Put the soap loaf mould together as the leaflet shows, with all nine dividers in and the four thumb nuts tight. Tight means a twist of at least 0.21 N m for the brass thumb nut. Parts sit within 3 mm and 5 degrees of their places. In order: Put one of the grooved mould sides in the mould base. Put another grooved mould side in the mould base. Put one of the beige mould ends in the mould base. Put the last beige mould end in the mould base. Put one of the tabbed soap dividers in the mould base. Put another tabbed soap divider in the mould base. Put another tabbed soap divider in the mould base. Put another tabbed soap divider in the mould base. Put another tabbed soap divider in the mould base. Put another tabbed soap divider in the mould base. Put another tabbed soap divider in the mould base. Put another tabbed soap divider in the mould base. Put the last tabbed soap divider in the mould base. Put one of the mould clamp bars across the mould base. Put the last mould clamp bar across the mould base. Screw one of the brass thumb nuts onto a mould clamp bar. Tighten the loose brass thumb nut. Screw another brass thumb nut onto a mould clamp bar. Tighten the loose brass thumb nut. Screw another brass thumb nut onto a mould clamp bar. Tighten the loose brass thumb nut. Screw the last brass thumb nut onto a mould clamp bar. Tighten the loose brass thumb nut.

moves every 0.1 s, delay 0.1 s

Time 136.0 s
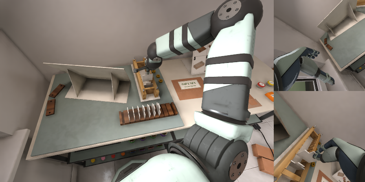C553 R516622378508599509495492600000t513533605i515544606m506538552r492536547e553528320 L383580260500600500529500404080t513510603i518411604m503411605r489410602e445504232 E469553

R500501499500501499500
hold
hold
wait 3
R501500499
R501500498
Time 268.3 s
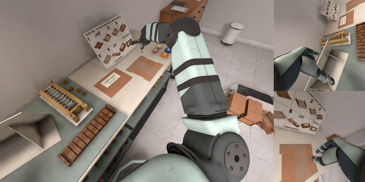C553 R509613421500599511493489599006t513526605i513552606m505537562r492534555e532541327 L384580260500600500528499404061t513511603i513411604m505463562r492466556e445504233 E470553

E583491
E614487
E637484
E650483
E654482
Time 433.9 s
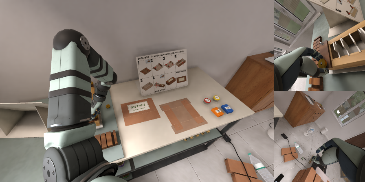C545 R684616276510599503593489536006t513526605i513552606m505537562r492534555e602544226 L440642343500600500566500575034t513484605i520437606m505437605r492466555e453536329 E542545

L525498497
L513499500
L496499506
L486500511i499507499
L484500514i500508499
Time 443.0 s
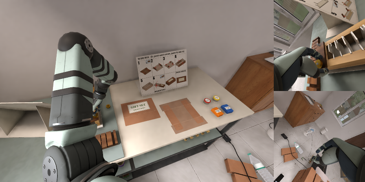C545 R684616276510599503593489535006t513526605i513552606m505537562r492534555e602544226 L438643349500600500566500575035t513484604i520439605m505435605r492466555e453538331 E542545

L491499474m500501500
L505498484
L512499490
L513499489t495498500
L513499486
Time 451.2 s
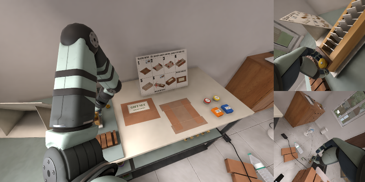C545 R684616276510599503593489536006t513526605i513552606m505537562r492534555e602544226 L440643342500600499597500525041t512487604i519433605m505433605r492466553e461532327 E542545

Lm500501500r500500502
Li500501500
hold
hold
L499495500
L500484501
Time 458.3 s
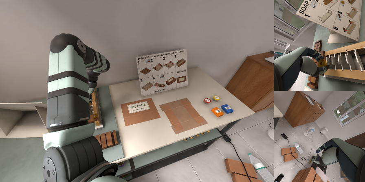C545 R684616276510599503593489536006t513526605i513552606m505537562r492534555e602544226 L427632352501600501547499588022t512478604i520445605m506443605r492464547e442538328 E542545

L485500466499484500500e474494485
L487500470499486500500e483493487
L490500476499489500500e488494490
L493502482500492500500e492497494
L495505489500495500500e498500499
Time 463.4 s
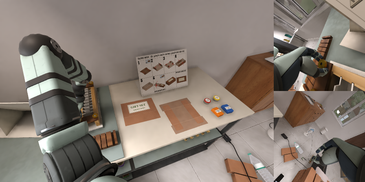C545 R684615276510599503593489536006t513526605i513552606m505537562r492534555e602544226 L419641336500600501520499598034t512485604i520439605m505437605r492465550e434537324 E542545

Lr500501505
Lr500500504
hold
hold
L506499501
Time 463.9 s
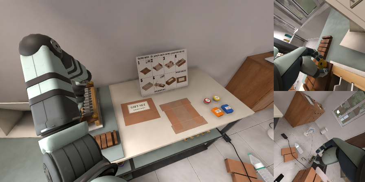C545 R684615276510599503593489536006t513526605i513552606m505537562r492534555e602544226 L419641336500600501520499598035t512485604i520437605m505437605r492466555e434537324 E542545

L519498507
L520498509
L504499506500500500500
L488500502i499505500
L481500503i499507500
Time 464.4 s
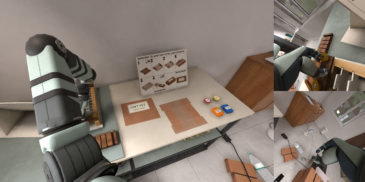C545 R684616276510599503593489535006t513526605i513552606m505537562r492534555e601544227 L422640338499600500519500598038t512485604i519431605m505437605r492466555e436538326 E542545

L479500505i500508500
L479500508i500509499
L483500500i500507499m501506499
L491500481i501500500m501508499
L500499471i500497500e494487488
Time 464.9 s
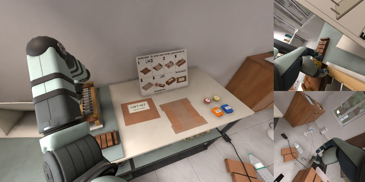C545 R684616276510599503593489536006t513526605i513552606m505537562r492534555e602544226 L415641336500600500520500598033t512485604i520441605m505437605r492466555e434538324 E542545

L507498480m500501500e503490495
L512498492500500500500i500498500m500499500
L516500497t498497500
L517500496
L516499492t492494499m500499500e508496501
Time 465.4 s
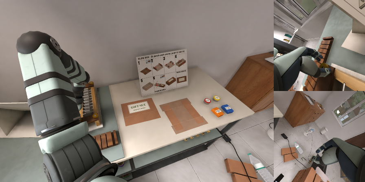C545 R684616276511599503593489536006t513526605i513552606m505537562r492534555e602544226 L420641332499600501519499598040t518491605i520437605m505437605r492466555e435535322 E542545

L515499497t492491499e514497504
L515499515t494490498
L509500525t498494499
L495500517t502500500
L484500505t503503501
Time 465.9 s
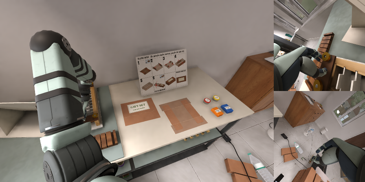C545 R684616276510599503593489535006t513526605i513552606m505537562r492534555e601544226 L425641338500600500519500598033t510482604i519434605m505437605r492466555e441536326 E542545

L478500502
L477500505i501507500
L479500508i501507500
L484500500m501505499
L491500481i500500499m500507499
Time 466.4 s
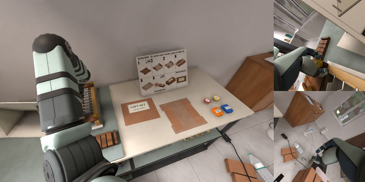C545 R684616276510599503593489536006t513526605i513552606m505537562r492534555e602544226 L415641338500600500520500598035t513485605i520439605m506436605r492466555e440538327 E542545

L499500471i500499500
L507499480m500501500
L513498492m500499500
L516499497
L517499496t494497499
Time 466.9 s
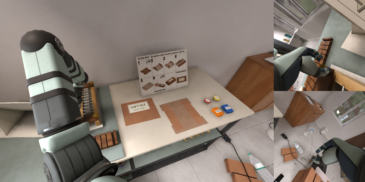C545 R685615276511599503593489535006t513526605i513552606m505537562r492534555e602544226 L419641332499600501519499598038t519489605i520437605m505437605r492466555e438534323 E542545

L517499492t491495499
L516499497t491492499
L515499515t493490499
L508499525t499496500
L495501517t502500500
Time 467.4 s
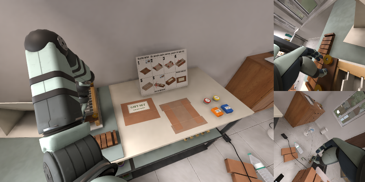C545 R684615276510599504593489535006t513526605i513552606m505537562r492534555e602544227 L425641337500600500520500598032t509482604i520437605m505437605r492466555e440536326 E542545

L484501505t503502501
L479500503
L478499505i500507499
L479500508i500507499
L483500500m501505499
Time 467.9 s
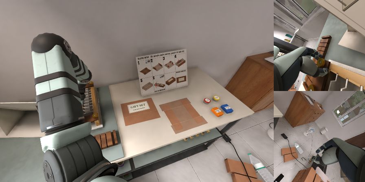C545 R684615276510599504593489535006t513526605i513552606m505537562r492534555e602544227 L417641340500600500519500598037t512484605i520438605m505431606r492466555e440538328 E542545

L491500480i500500501m501507499
L499499470i500499500m500506499
L507499480m500501500
L513499493i500499500
L516499497t498498499
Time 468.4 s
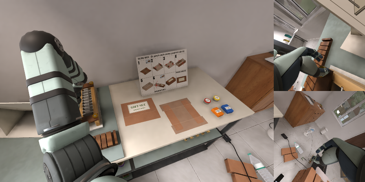C545 R684615276511599504593489535006t513526605i513552606m505537562r492534555e602544227 L417641333499600501519499598036t518486605i520438605m506438605r492466555e437535324 E542545

L517499495m500499500
L517499492t492495499
L510499495t491492499
L497499507t493490499
L489500514t497492499
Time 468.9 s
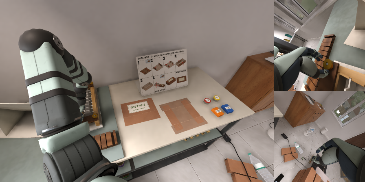C545 R684616276510599504593489535006t513526605i513552606m505537562r492534555e601544226 L421641333500600501520500598035t509485604i520437606m506437605r492466555e437535324 E542545

L492500511t500495499
Lt502497499
Lt503502501
L500499498t504504501
hold
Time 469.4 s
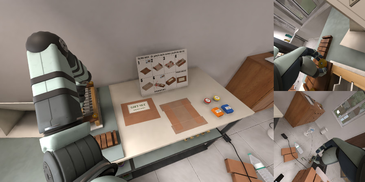C545 R684615276510599503593489536006t513526605i513552606m505537562r492534555e602544226 L420641336500600500520500598033t511483604i520437606m506437605r492466555e438536325 E542545

hold
hold
L513500505
L523499509
L511499507
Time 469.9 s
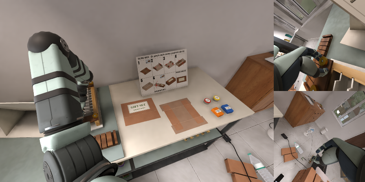C545 R684615276511599503593489535006t513526605i513552606m505537562r492534555e602544226 L425641338500600500520500598037t513484604i521432606m506437605r492466555e440536326 E542545

L493499503i499505499
L482500502i499507499
L479500504i500508499
L479500507i500509499
L480500506i500508499
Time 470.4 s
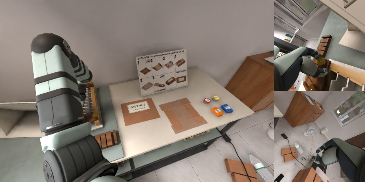C545 R684615276510599504593489536006t513526605i513552606m505537562r492534555e602544227 L418641340500600500519500598037t513484604i519438605m505431606r492466555e439538327 E542545

L487500489i500502500m500507499
L496500472i501498500m500507499
L505499475500500500500i500497501m500502500
L511498489
L514499496m500499500
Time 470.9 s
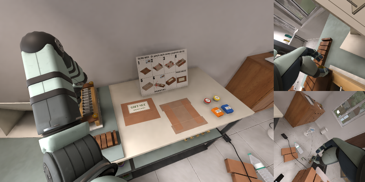C545 R684615276511599504593489535006t513526605i513552606m505537562r492534555e602544227 L417641333500600501519500598036t517486605i520438605m505438605r492466555e437535324 E542545

L516499496t495498500i500499500
L517499493t492496500m500499500
L517499493t491493499
L516499507t491490499
L512499524t496492499
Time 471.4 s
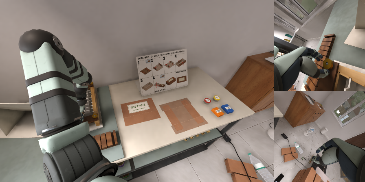C545 R684615276510599504593489535006t513526605i513552606m505537562r492534555e602544227 L425641335500600500520500598034t510483604i520437605m505437605r492466555e438535324 E542545

L500500522t501499500
L488501510t503502500
L480500503
L478499503i501506499
L478499506i501508499
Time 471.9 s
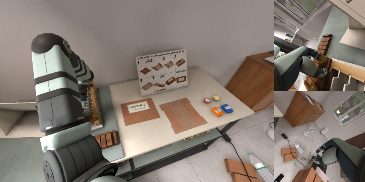C545 R684616276510599504593489536006t513526605i513552606m505537562r492534555e601544227 L419641339500600499519501598038t512484604i520433605m505433606r492466555e439538327 E542545

L481500506t501500500i501507499
L488501489i500502500m501507499
L496500472i500499501m500507499
L504499474m500502500
L511498489
